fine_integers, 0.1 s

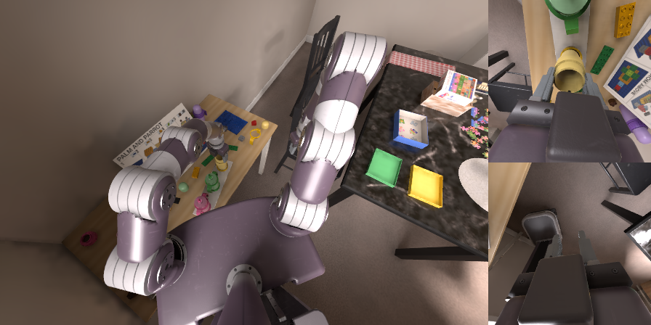R 334 -386 248, 1 0 -100, 0 -100 0, 35. L 473 -49 137, 0 0 -100, 77 64 0, 55. Base. Camera 4 -23 939, 44 -15 -89, -32 -95 0
33437,-38629,24823,31379,5,108,3484,47329,-4863,13661,-13320,-28400,-50,5498,0,0,0

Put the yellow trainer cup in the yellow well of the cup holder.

33445,-38644,24813,31370,5,111,3484,47410,-4849,13465,-13318,-28398,-54,4505,2,0,-1
